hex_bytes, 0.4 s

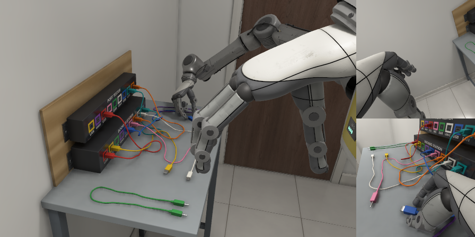R 67 568 1138, 34 82 -46, -81 0 -59, 13, tips 15 30 134, 16 71 135, 7 47 81, -11 44 71. L 97 188 287, 0 100 0, 100 0 -8, 104, tips 9 10 133, 25 -112 135, 6 -113 135, -11 -113 131. Base. Camera 585, 2 46 89, 100 -4 0

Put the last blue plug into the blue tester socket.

7F87FE817800800800EC88128347FE80A7D37FF800800800800800800800800800800800800000800800800800800800800800800800800800800800800
